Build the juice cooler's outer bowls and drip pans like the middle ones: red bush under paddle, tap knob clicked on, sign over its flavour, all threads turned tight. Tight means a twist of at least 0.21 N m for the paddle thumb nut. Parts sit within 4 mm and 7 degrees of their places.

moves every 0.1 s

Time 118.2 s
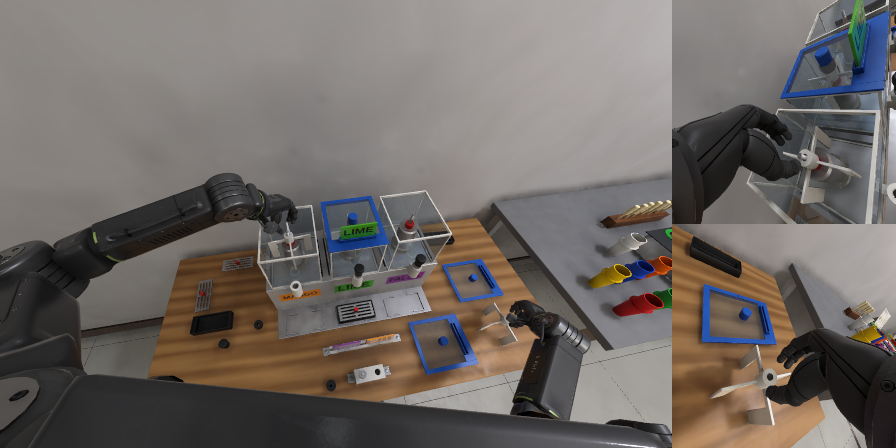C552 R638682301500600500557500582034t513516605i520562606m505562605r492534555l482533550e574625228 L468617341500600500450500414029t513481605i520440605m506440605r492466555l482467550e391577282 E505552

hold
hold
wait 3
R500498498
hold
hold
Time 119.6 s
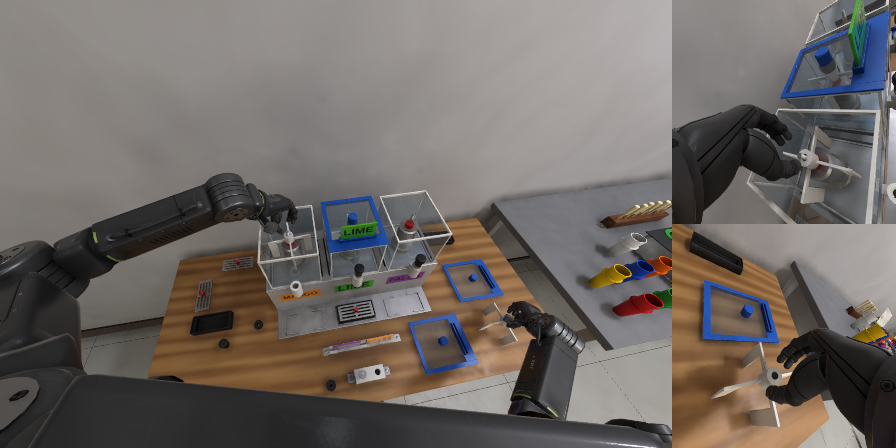C552 R638686301500600500557500582032t513517605i520562606m505562605r492534555l482533550e575625230 L468617341500600500450500414029t513481605i520440605m506440605r492466555l482467550e391577282 E505552

R500511499t500506500i500494500m500495500
R499505499t500505500i500494500m500495500
Rt500505500i500494500m500495500
Rt500499500i500499500m500495500
hold
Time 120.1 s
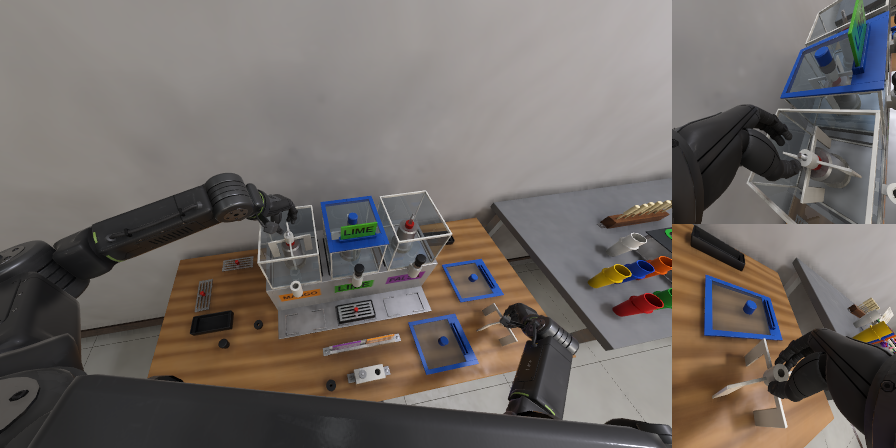C552 R638689301500600500557500582020t513522605i520555606m505554606r492534555l482533550e575625231 L468617341500600500450500414029t513481605i520440605m506440605r492466555l482467550e391577282 E505552

Rt500508498i500495499m500498499l500500499
Rt501514496i499493498m500497498r500500498l500500498
Rt501511497i500495498m500498498
Rt501511497i499494498m500496498r500500497l501500498
Rl501500498
Rr500500498
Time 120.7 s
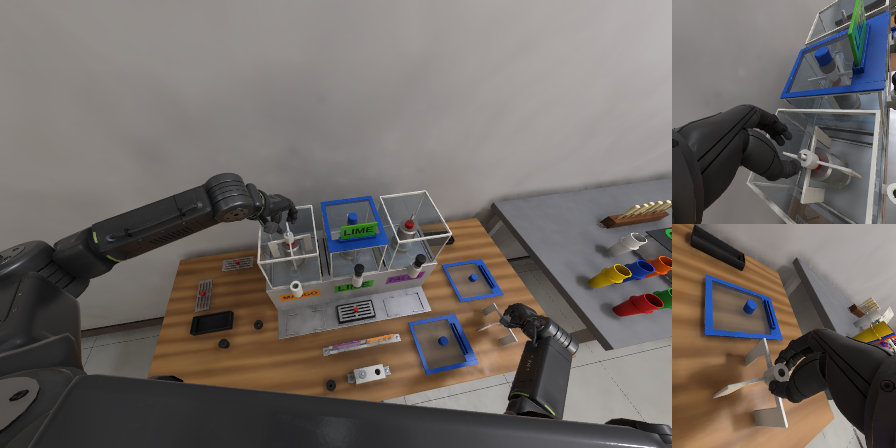C552 R638689301500600500557500582018t513524604i520555605m505554605r492534552l483533547e575625231 L468617341500600500450500414029t513481605i520440605m506440605r492466555l482467550e391577282 E505552

Rr500500498l500500498
R500499499
R500495499r500500498l500500498
R500490499
R498483501500499500500r500500498l500501498
R494477504500497500500
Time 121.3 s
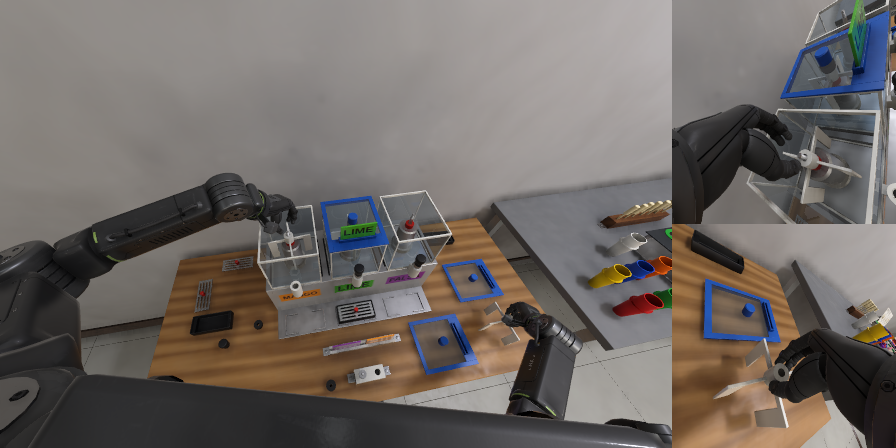C552 R637686301500600500556500583018t513524604i520555605m505554605r492533549l482533544e574625230 L468617341500600500450500414029t513481605i520440605m506440605r492466555l482467550e391577282 E505552

R490469509500493500500e502499494
R485462514500490500500e505498495
R481456521500486500500t501511497i499493498r500501499l500501499e508497498
R477452526500484501500t502513497i499492498m500495498e510497503
R475450531500482501500t502514496i499491498m500494498
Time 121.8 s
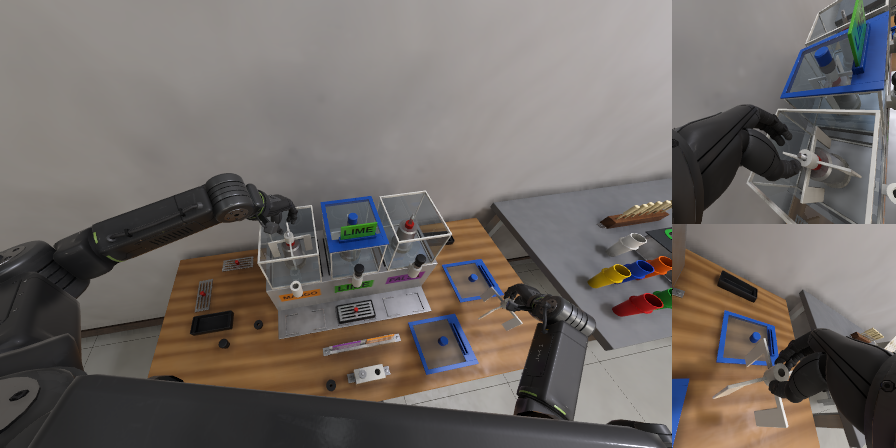C552 R630668309500600500541500591018t513524604i520555605m505554605r492534548l482535543e576625229 L468617341500600500450500414029t513481605i520440605m506440605r492466555l482467550e391577282 E505552

R475449533500481501500t502515496r500501499l500501500
R476449535500480500500
R478449536500480500500i498491497r499501500
R479449537501480500500e529486526
R479448538501481501500e541478523
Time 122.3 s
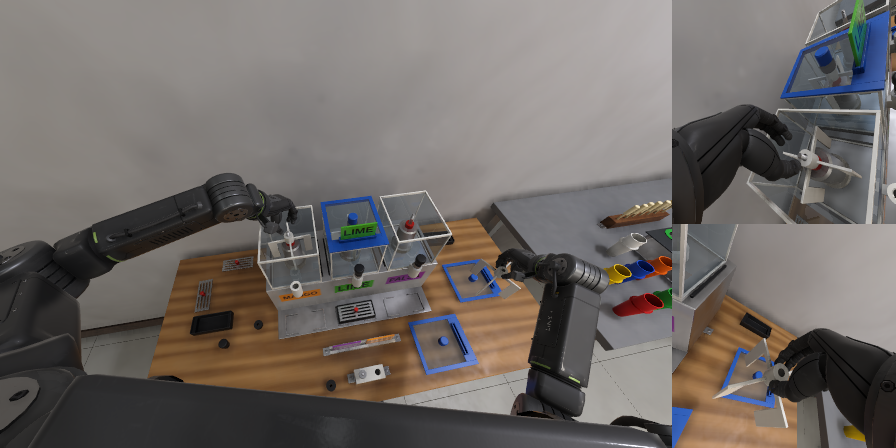C552 R620647325501600500513500599018t513524604i520554605m506554605r491535547l482535543e584621237 L468617341500600500450500414029t513481605i520440605m506440605r492466555l482467550e391577282 E505552

R479449538501481501500e551469521
R479449537500481501500e553462524
R479449537500480501500e550457528
R478449536500480501500e544454532
R477448535501481501500e537452535
